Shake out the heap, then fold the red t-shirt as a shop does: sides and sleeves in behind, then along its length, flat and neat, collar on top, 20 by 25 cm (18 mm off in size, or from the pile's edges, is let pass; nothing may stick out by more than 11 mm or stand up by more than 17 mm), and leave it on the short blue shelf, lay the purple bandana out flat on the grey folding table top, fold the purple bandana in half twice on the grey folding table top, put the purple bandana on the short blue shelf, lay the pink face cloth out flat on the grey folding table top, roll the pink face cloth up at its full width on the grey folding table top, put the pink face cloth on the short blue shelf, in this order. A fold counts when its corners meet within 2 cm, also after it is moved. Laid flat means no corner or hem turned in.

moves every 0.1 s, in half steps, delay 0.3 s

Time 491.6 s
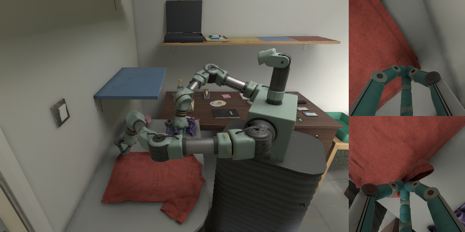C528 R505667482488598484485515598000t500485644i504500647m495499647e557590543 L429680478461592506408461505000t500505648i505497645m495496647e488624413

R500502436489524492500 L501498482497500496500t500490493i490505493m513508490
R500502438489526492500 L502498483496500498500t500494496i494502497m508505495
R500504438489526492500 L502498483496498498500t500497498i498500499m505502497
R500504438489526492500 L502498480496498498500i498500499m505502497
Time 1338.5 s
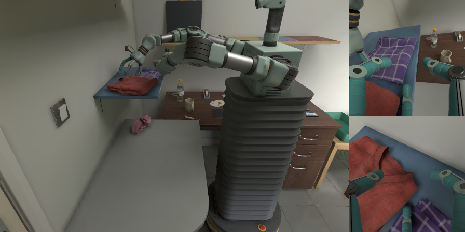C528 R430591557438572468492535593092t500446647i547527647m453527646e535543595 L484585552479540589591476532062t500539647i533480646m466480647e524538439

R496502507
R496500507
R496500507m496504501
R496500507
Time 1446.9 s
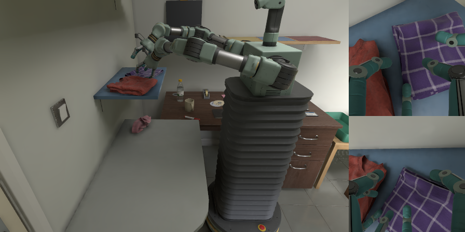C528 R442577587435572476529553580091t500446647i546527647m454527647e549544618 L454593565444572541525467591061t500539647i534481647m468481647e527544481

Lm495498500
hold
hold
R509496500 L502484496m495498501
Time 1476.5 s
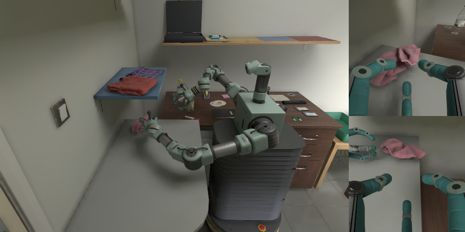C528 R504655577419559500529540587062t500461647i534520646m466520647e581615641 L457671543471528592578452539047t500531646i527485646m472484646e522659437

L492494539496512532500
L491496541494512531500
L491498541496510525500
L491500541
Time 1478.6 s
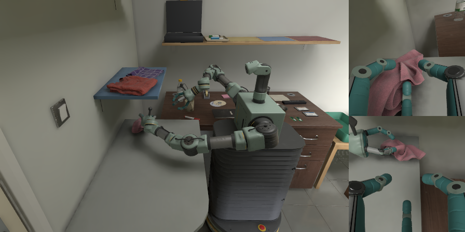C528 R504655577419559500529540587062t500461647i534520646m466520647e581615641 L452674561475529592591476532047t500531646i527485646m472484646e522659463

L501496514496500498500
L503496511
L504496509497500501500
hold
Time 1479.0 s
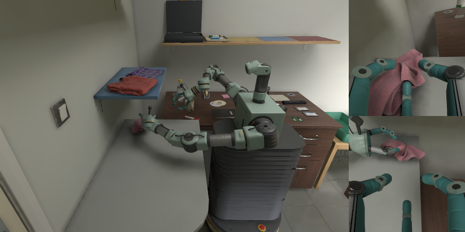C528 R504655577419559500529540587062t500461647i534520646m466520647e581615641 L451675564475532591591476533047t500531646i527485646m472484646e522656467

hold
hold
hold
hold
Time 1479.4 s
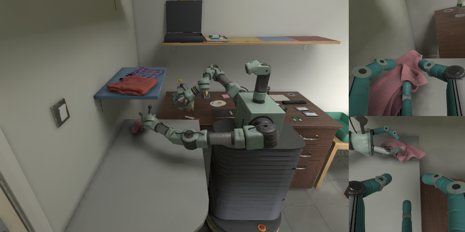C528 R504655577419559500529540587062t500461647i534520646m466520647e581615641 L451675566475534591591476533047t500531646i527485646m472484646e523655470

L505494498
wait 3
L506496497496498500500
L505496498491494500500
L506496501486490501500
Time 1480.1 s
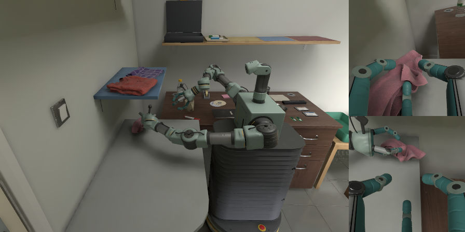C528 R504655577419559500529540587062t500461647i534520646m466520647e581615641 L451675566475534591591476534047t500531646i527485646m472484646e523655470

L505496503481488501500
L505496503478486502500
L505496503476486503500
L506498506476486503500
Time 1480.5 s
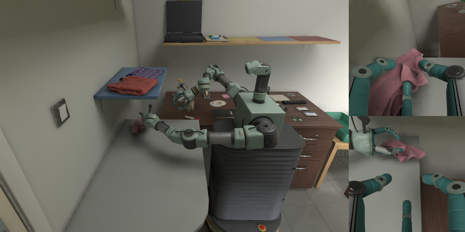C528 R504655577419559500529540587062t500461647i534520646m466520647e581615641 L451675567472539588590478538047t500531646i527485646m472484646e522653469

L506498506477486501500
L505498507476486498500
L503498506476488498500
L503498504480490498500
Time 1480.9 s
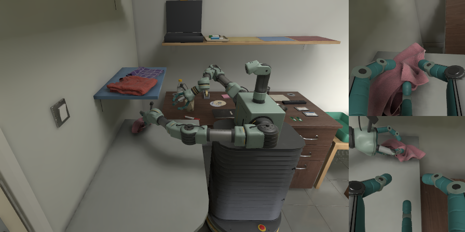C528 R504655577419559500529540587062t500461647i534520646m466520647e581615641 L451675567465550579587485548047t500531646i527485646m472484646e521646469

L502498501484492500500
L503496499
hold
hold
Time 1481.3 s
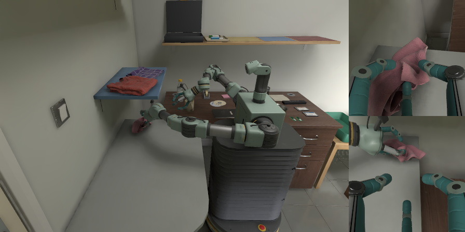C528 R504655577419559500529540587062t500461647i534520646m466520647e581615641 L451676569460559570583491555047t500531646i527485646m472484646e522639474

hold
L504498497t500492500i493504500m507504500
L505502496t500489500i490506500m510506500
L504504493t500489500i490506500m510506500
Lt500498499i497502499m503502499
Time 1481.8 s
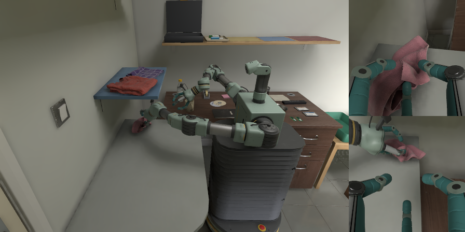C528 R504655577419559500529540587062t500461647i534520646m466520647e581615641 L451676569459562567582493556047t500531646i527485646m472484646e523637476

L503502490t500494498i492505497m508505497
L504502493t500499500i498501500m501501500
L503504490t500495499i493504498m507504498
Lt500492497i489506495m510506495
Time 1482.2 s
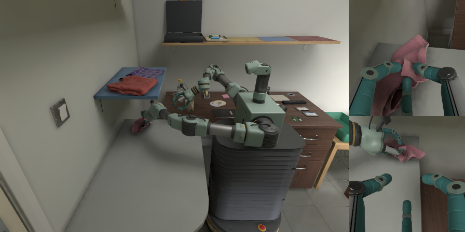C528 R504655577419559500529540587062t500461647i534520646m466520647e581615641 L451677568459561567582493556025t500521646i518490646m482490646e523638476

L503502490t500501500i499500500m500500501
L505502491t500498500i497501499m502501500
Lt500505503i508495504m494496504
hold
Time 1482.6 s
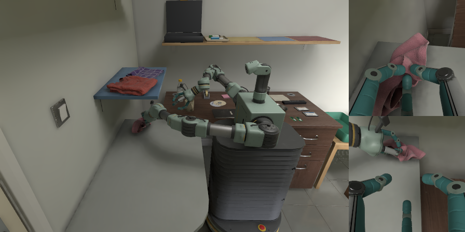C528 R504655577419559500529540587062t500461647i534520646m466520647e581615641 L451678567459561567582493556011t500515644i510494644m489494644e522638475

L504498497498500499500
hold
hold
hold
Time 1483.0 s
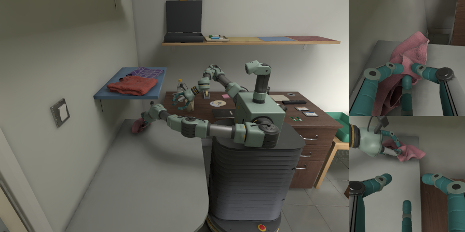C528 R504655577419559500529540587062t500461647i534520646m466520647e581615641 L451678566459561567582493556017t500518646i513492646m486492646e522639474

hold
L503498499t500504500i504498500m495497500
L502502501
L502506505
L502508505
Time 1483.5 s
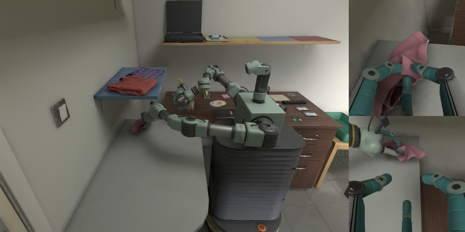C528 R504655577419559500529540587062t500461647i534520646m466520647e581615641 L451678567459562567582493556021t500519647i516491647m485491647e522639474

L499508506
L500506504
L503504504
hold
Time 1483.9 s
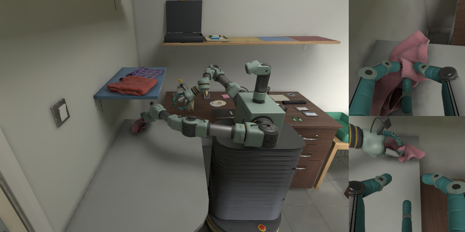C528 R504655577419559500529540587062t500461647i534520646m466520647e581615641 L450680568459562567582493557029t500522647i519489647m480488647e523640476

L504498497
hold
hold
hold
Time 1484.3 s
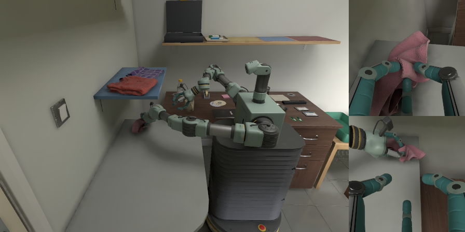C528 R504655577419559500529540587062t500461647i534520646m466520647e581615641 L450681569459562567582493556030t500523647i520489647m480488647e523641478

Lt500495500i496503500m504503500
hold
Lt500495500i495502500m504503500
Lt500495500i495502500m505502500
Lt500495500i495502500m505502500
Lt500495500i495503500m505502500
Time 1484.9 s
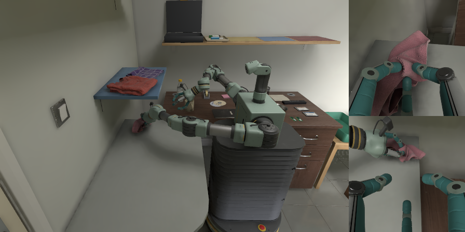C528 R504655577419559500529540587062t500461647i534520646m466520647e581615641 L450681568459562567582493556022t500518647i517491647m483491647e524641478

Lt500495500i495503500m505503500
Lt500495500i495503500m505503500
Lt500494500i495503500m505503500
Lt500493499i494504499m506503499
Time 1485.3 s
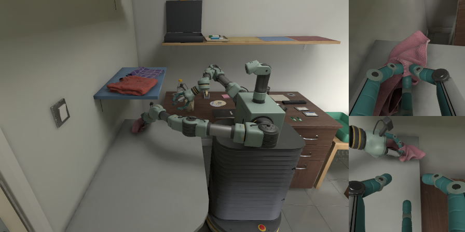C528 R504655577419559500529540587062t500461647i534520646m466520647e581615641 L450681569459562567582493556010t500512647i511493647m488493647e524641478

Lt500495498i493505498m507504498
Lt500493496i493505496m507504496
Lt500486493i486510491m515508491
Lt500481490i479513485m521512486
Lt500479488i477514483m523513484
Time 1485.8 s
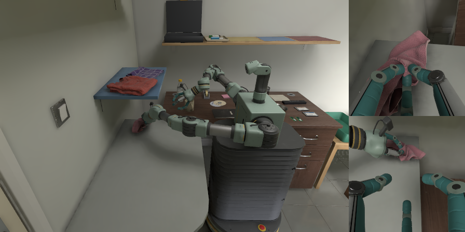C528 R504655577419559500529540587062t500461647i534520646m466520647e581615641 L450681568459562567582493556006t500511649i509494649m490495649e524641478

Lt500479489i478514484
hold
Lt500480489
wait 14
L509484491504498500500
L515472485510496503500
L527456471517494502500
L537448461520494502500
L547446451521492500500
L553450445518490496500
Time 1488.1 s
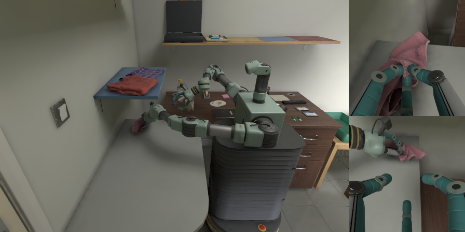C528 R504655577419559500529540587062t500461647i534520646m466520647e581615641 L450680568459562567582493557004t500510648i507494648m491494648e523640475

L557458442517490493500
L556464439516490491500
L557470438514490492500
L557470438514488492500
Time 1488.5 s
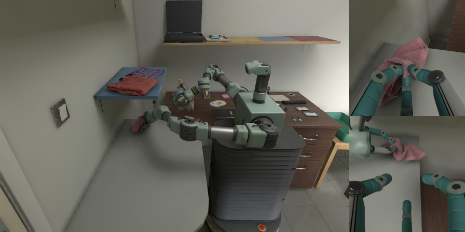C528 R504655577419559500529540587062t500461647i534520646m466520647e581615641 L456671561455553572579487560004t500510648i508494648m491494648e520634458

L557472438514488492500
L556470439514488492500
L554470438510490490500
L556470439508492489500
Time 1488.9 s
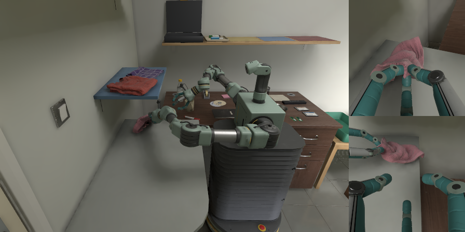C528 R504655577419559500529540587062t500461647i534520646m466520647e581615641 L465666551453549573574478563004t500510648i508494648m491494648e520631442

L557472438508492489500
L557472438508492490500
L557472438508490490500
L556470439508490490500
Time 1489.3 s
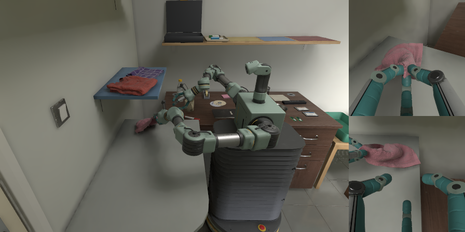C528 R504655577419559500529540587062t500461647i534520646m466520647e581616641 L474661541450547573569470566004t500510648i508494648m491494648e522632429

L554470438507490488500
L552468437507490488500
L551464436508490486500
L550460438511488483500e532478445
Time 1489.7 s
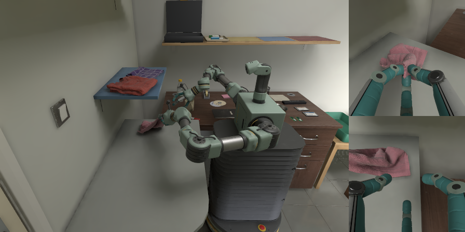C528 R504655577419559500529540587062t500461647i534520646m466520647e581616641 L483657530449546573563463568004t500510648i508494648m491494648e526631418

L547456439512486482500m522514485
L545452443513484480500
L542450443511484479500
L541446445511484479500
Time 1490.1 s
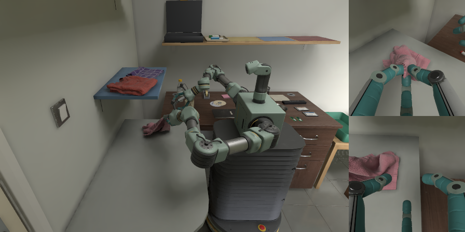C528 R504655577419559500529540587062t500461647i534520646m466520647e581616641 L492651520448547572556455570004t500510648i508494648m491494648e531629408

L538444443511484479500
L534440446511484479500
L527436446515482476500
L521432450515482476500
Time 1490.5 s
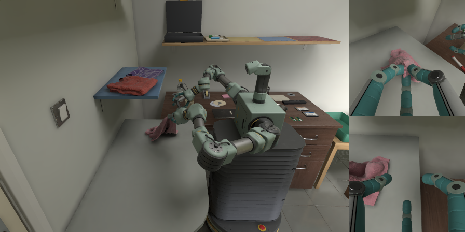C528 R504655577419559500529540587062t500461647i534520646m466520647e581616641 L498645511447548570545445571004t500510648i508495648m492494648e537624400

L515430451517480473500
L511426454517478473500
L510424457518478471500
L506422460517478473500
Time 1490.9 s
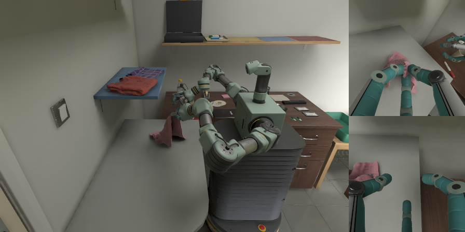C528 R504655577419559500529540587062t500461647i534520646m466520647e581616641 L503633501447549569528434569004t500510648i509495648m492494648e543620393

L507422463517478473500
L505422466518478476500e521464495
L504430472516480479500
L503444479511486483500
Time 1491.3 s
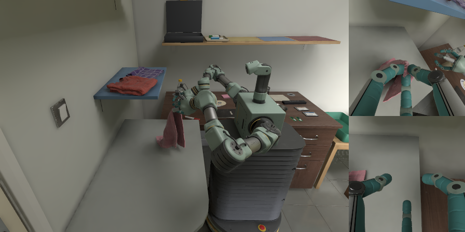C528 R504655577419559500529540587062t500461647i534520646m466520647e581616641 L504621494446551567507424564004t500510648i509495648m492493648e547615389

L502466488506492489500
hold
hold
hold
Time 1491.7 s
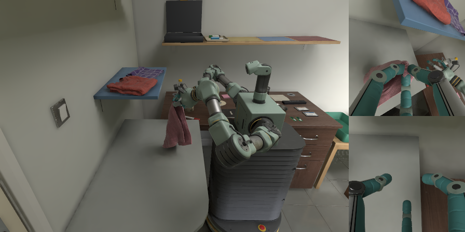C528 R504655577419559500529540587062t500461647i534520646m466520647e581616641 L505610489446553565490419557004t500510648i509495648m493493647e551609389

hold
hold
L502498501
L500500500
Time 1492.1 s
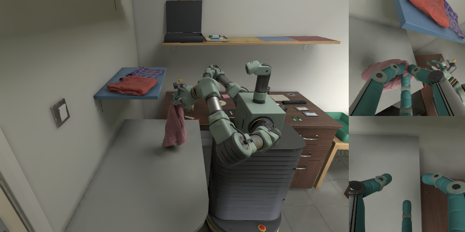C528 R504655577419559500529540587062t500461647i534520646m466520647e581616641 L505608488446553565487418556004t500510648i509495648m493493647e551608389

hold
hold
hold
hold
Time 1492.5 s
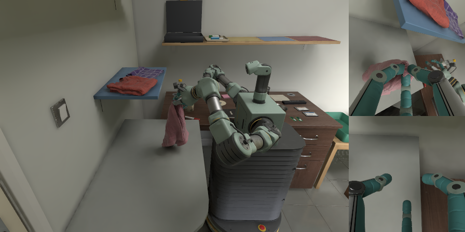C528 R504655577419559500529540587062t500461647i534520646m466520647e581616641 L505608488446553565487418556004t500510648i509495648m493493647e551608389

hold
hold
hold
hold
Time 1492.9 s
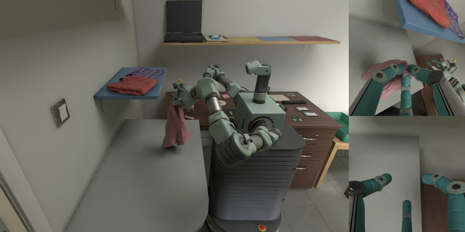C528 R504655577419559500529540587062t500461647i534520646m466520647e581616641 L504608488446553565487418556004t500510648i509495648m493493647e551609389

hold
hold
hold
hold
